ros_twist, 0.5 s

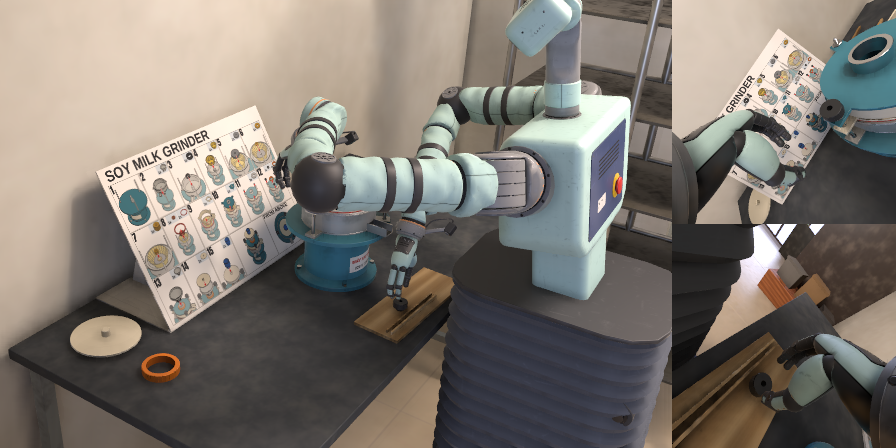R 310 70 63, 0 0 -100, -6 100 0, 43, tips 13 12 104, 20 67 105, 6 67 105. L 520 185 288, 0 1 -100, -96 27 0, 39, tips 13 -13 104, 20 -65 106, 5 -65 105. Base. Camera -315 1410 978, 45 -76 -46, -85 -53 5

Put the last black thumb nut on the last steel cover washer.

right_twist: {linear: {x: -0.001, y: -0.001, z: -0.005}, angular: {x: 0.00, y: 0.00, z: 0.01}}
right_gripper: {position: 0.042}
right_thumb: {thumb_x: 0.000, thumb_y: 0.000, thumb_z: 0.000}
right_index: {index_x: 0.000, index_y: 0.000, index_z: 0.000}
right_middle: {middle_x: 0.000, middle_y: 0.000, middle_z: 0.000}
left_twist: {linear: {x: 0.001, y: 0.000, z: 0.000}, angular: {x: 0.00, y: 0.00, z: 0.00}}
left_gripper: {position: 0.039}
left_thumb: {thumb_x: 0.000, thumb_y: 0.000, thumb_z: 0.000}
left_index: {index_x: 0.000, index_y: 0.000, index_z: 0.000}
left_middle: {middle_x: 0.000, middle_y: 0.000, middle_z: 0.000}
cmd_vel: {linear: {x: 0.000, y: 0.000}, angular: {z: 0.000}}
